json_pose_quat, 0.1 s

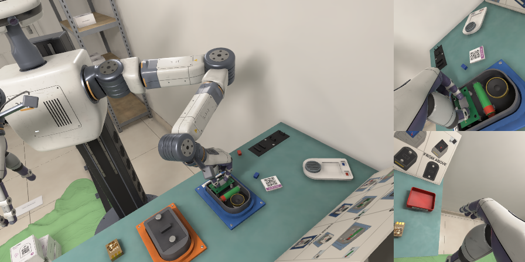R 450 36 267, 0 0 -100, 100 0 0, 96, tips 15 -12 123, 21 106 124, 4 106 125, -13 107 122, -28 104 102. L 347 484 51, -2 0 -100, 43 -90 -1, 9, tips 15 -28 125, 16 -60 126, 6 -45 63, -10 -42 56, -22 -41 51. Base. Camera 864 425 631, -81 2 -59, 15 97 -17
{"right": {"position": [0.450, 0.036, 0.267], "rotation": [0.000, -0.707, -0.707, 0.000], "gripper": 0.096, "thumb": [0.015, -0.012, 0.123], "index": [0.021, 0.106, 0.124], "middle": [0.004, 0.106, 0.125], "ring": [-0.013, 0.107, 0.122], "little": [-0.028, 0.104, 0.102]}, "left": {"position": [0.347, 0.484, 0.051], "rotation": [0.003, -0.976, -0.219, 0.011], "gripper": 0.009, "thumb": [0.015, -0.028, 0.125], "index": [0.016, -0.060, 0.126], "middle": [0.006, -0.045, 0.063], "ring": [-0.010, -0.042, 0.056], "little": [-0.022, -0.041, 0.051]}, "base": [0.000, 0.000, 0.000]}

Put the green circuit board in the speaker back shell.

{"left": {"position": [0.347, 0.484, 0.050], "rotation": [0.001, -0.977, -0.215, 0.007], "gripper": 0.000, "thumb": [0.017, -0.044, 0.120], "index": [0.019, -0.045, 0.121], "ring": [-0.010, -0.041, 0.056], "little": [-0.021, -0.041, 0.051]}}
